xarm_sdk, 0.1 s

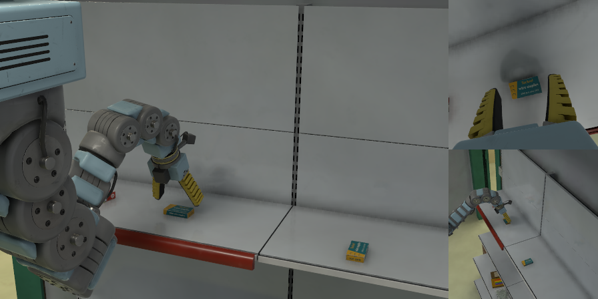R 744 83 39, 40 -2 -92, -4 -100 0, 84. Base. Camera -397 -503 564, 88 36 -30, 38 -93 0
arm.set_servo_cartesian([744.3, 83.4, 39.0, 179.9, -23.7, -2.1])
arm.set_gripper_position(772)
base.move(0.0, 0.0, 0.0)

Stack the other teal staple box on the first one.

arm.set_servo_cartesian([745.2, 83.0, 37.1, 179.8, -23.6, -2.1])
arm.set_gripper_position(770)
base.move(0.0, 0.1, 0.0)
